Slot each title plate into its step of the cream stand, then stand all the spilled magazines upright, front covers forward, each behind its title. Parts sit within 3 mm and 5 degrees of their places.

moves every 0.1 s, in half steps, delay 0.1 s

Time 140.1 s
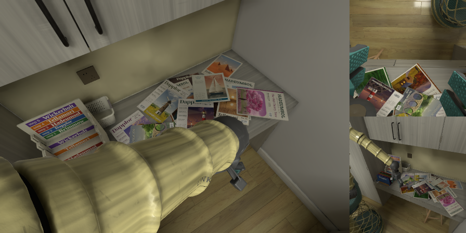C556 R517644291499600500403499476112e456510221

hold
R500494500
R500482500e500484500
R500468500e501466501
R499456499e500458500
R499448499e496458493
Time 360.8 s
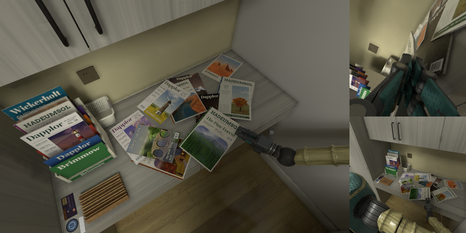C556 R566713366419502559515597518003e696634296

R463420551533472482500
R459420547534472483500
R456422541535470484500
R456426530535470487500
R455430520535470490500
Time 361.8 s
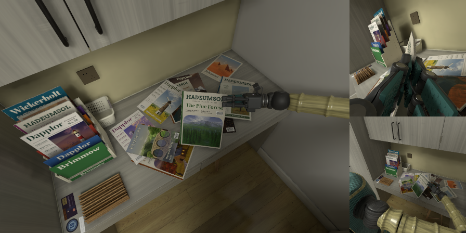C556 R544673383401507508511556582003e688623309

R458398503533472504500
R446400503524472507500
R431412504510470510500
R414436507492472514500e419520564
R401458508476474516500e402538566
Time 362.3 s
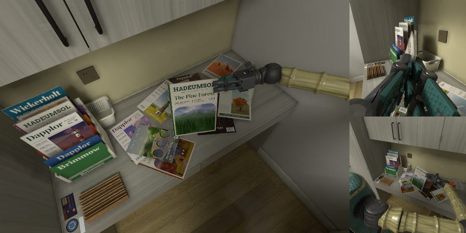C556 R530647384402505481484533593003e677620320

R397474507466476517500
R394476507465478516500
R390472508473480513500
R387464511486484511500e383526549
R388456513500488511500
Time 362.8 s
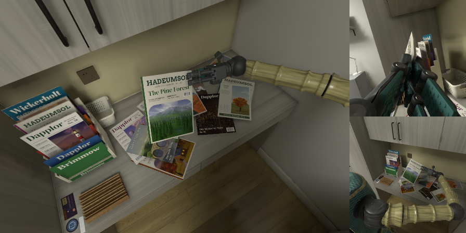C556 R502639387410485459458552574003e647628337

R391452513510492510500
R393444514521496507500
R394440516530498507500e394478530
R397436516537502508500
R401438517540504509500
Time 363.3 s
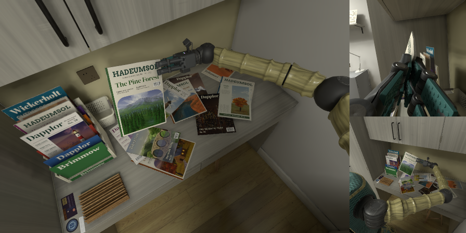C556 R469623392415486449447534578003e611624349

R414442516538504507500
R426450511534504506500
R448464510525504506500e451476504
R467476507517504503500e470490501
R486488506e484500501
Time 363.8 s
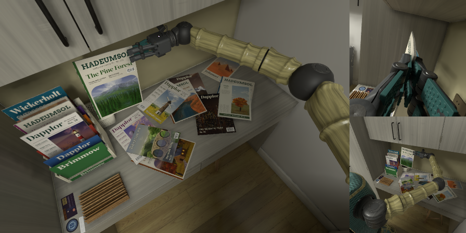C556 R450612395415498448448507585003e595615351

Re497502500
R501500499500500503500
hold
hold
R497516497499500501500
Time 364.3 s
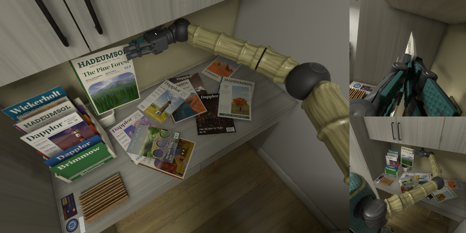C556 R448610396414499449449504586003e593615352

R493532496
R482530490
R472514483499500501500
R466504477
R466498477
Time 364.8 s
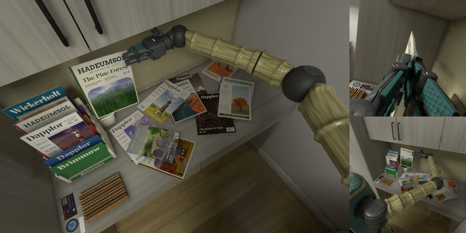C556 R445616394414499449449504586003e590617351

R469496480
R470498482
R470498479e482508499
R469498475e482510499
R462498467e479508499
